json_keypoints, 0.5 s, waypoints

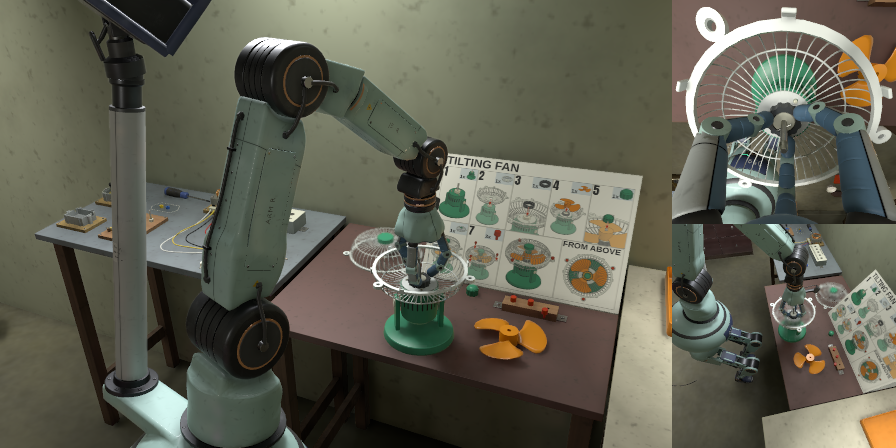R 382 -48 148, 2 1 -100, -25 -97 -1, 31, tips 0 -22 144, 25 6 144, -17 15 144. Base. Camera -505 -633 797, 66 60 -45, 65 -76 -5
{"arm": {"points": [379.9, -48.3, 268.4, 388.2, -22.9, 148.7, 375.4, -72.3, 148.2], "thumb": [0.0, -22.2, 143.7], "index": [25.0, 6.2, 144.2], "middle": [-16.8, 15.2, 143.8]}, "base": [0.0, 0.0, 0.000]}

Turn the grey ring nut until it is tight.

{"arm": {"points": [380.6, -47.7, 252.3, 389.7, -31.4, 132.4, 371.4, -62.6, 132.2], "thumb": [0.0, -1.6, 133.8], "index": [-7.4, -4.2, 126.8], "middle": [7.8, -4.6, 126.8]}}
